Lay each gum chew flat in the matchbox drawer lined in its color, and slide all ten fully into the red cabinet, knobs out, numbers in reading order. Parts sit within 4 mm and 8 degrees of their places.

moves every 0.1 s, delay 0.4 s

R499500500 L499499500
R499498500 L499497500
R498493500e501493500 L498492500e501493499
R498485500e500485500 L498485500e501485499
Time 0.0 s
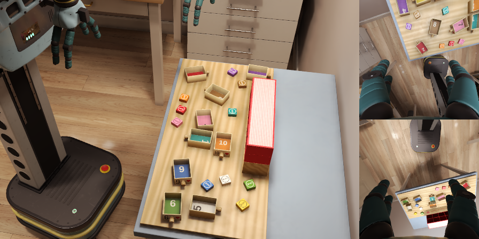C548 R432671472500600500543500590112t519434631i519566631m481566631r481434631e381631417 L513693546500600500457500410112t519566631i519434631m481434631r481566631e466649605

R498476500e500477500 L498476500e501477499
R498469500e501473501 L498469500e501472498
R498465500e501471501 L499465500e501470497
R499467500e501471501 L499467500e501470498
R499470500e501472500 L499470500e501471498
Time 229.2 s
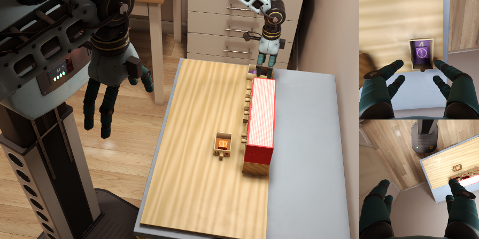C548 R470637388500600500553500585112t519434631i519566631m481566631r481434631e413597339 L574747539503600497530502595060t518538631i519462631m481462631r481538631e506650540

hold
L499504499
L499509499
L499514499
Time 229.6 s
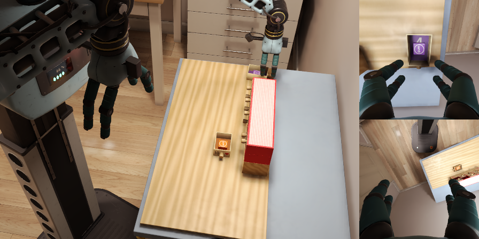C548 R470637388500600500553500585112t519434631i519566631m481566631r481434631e413597339 L576747540504600498525500597060t518538631i519462631m481462631r481538631e508652538

L498516499
L498514499
L498511500t500495500i500506500m500506500r500494500
L499506500i500510500m500510500r500490500
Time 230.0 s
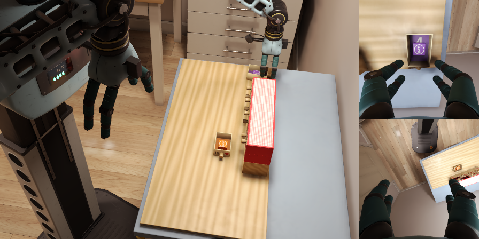C548 R470637388500600500553500585112t519434631i519566631m481566631r481434631e413597339 L576749540504600499525500597060t518538631i519462631m481462631r481538631e508653537

Lt500495500i500505500m500505500r500495500
Lt500495500i500505500m500505500r500495500
Lt500499499i500502499m500502499r500498499
Lt500496499i500507499m500507498r500493498
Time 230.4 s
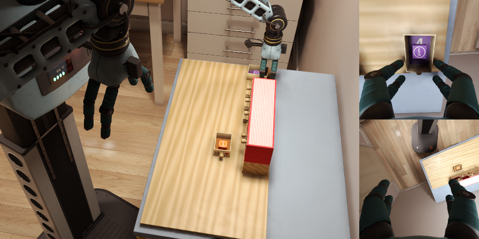C548 R470637388500600500553500585112t519434631i519566631m481566631r481434631e413597339 L576754540504600498525500597052t518534631i519466631m481466632r481534632e509657534

L499498500t500495499i500510498m500509498r500491498
L498493500t500494500
L498486500t500493499i500510498m500506499r500494499
L498476500
L496469498500502500500
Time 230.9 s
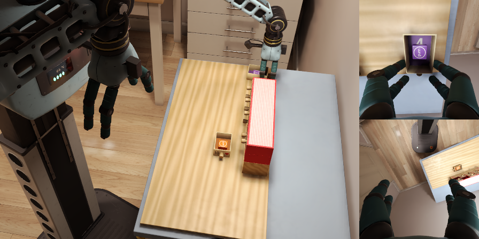C548 R470637388500600500553500585112t519434631i519566631m481566631r481434631e413597339 L576754540504600499525500597046t518532631i519469631m481474630r481526630e509657534

L489470495500508500500
L479475490500516500500
L464482482500528501500
L450487475500538501500
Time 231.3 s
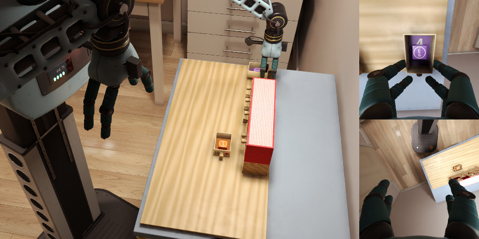C548 R470637388500600500553500585112t519434631i519566631m481566631r481434631e413597339 L576750540505600499525500597045t518531631i519470631m481479629r481521629e509655536

L441490470499544501500
L436492468499547501500
L436492467500548502500
L437493466500547502500
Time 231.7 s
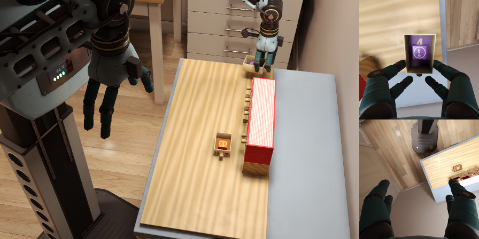C548 R470637388500600500553500585112t519434631i519566631m481566631r481434631e413597339 L569742536504600499543499590045t518531631i519470631m481480629r481520629e504646543

L440493465500546502500
L442494464500546502500
L445493463500545501500
L448493462500544501500e493496503
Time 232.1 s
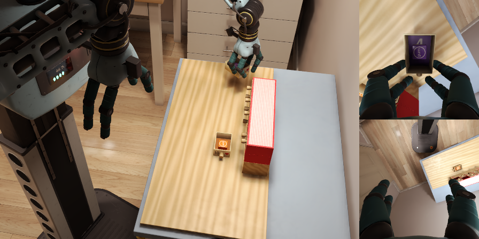C548 R470637388500600500553500585112t519434631i519566631m481566631r481434631e413597339 L550740526503600498582499557045t518531631i519470631m481480629r481520629e496635551

L453493462500542501500e497501501
L458494461500541501500
L464494461500539501500
L469495460500537500500
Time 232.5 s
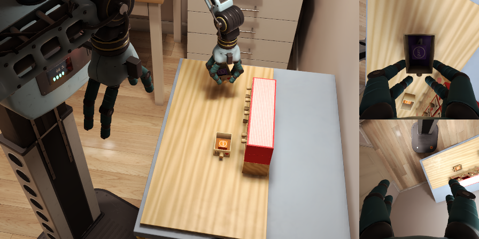C548 R470637388500600500553500585112t519434631i519566631m481566631r481434631e413597340 L532738514501600498599499510045t518531631i519470631m481480629r481520629e492629553

L476495460500535500500
L481495460500534500500
L487494460500534500500
L493494459500535500500
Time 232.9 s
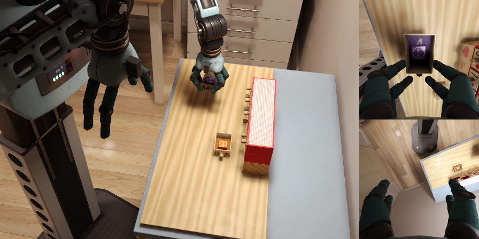C548 R470637388500600500553500585112t519434631i519566631m481566631r481434631e413597340 L519736502499600498594500465045t518531631i519470631m481480629r481520629e491630553

L500494456500538500500
L508493453500542499500
L516493451500545499500
L524492451500548499500
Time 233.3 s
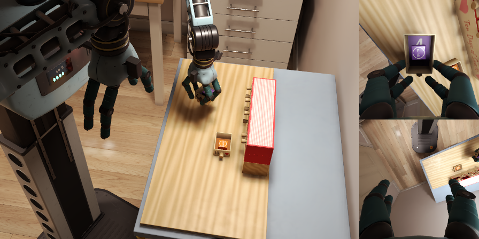C548 R470637388500600500553500585112t519434631i519566631m481566631r481434631e413597340 L513734487498600499570500428045t518531631i519470631m481480629r481520629e497637550

L529492454500547499500
L530493460500544499500
L524494471499533499500
L515496482499522499500
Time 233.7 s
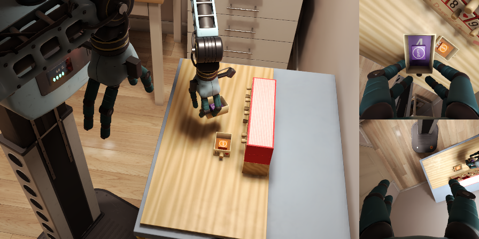C548 R470637388500600500553500585112t519434631i519566631m481566631r481434631e413597340 L517732474499600500534500406045t518531631i519470631m481480629r481520629e503646544

L507497491
hold
hold
L500499500500500499500
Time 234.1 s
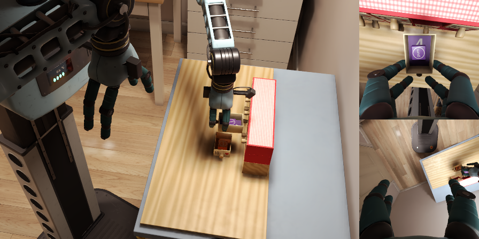C548 R470637388500600500553500585112t519434631i519566631m481566631r481434631e413597340 L527730461499600500487500401045t518531631i519470631m481480629r481520629e511655533

hold
hold
L501500500500500499500
L503500500500501498500
L506500500
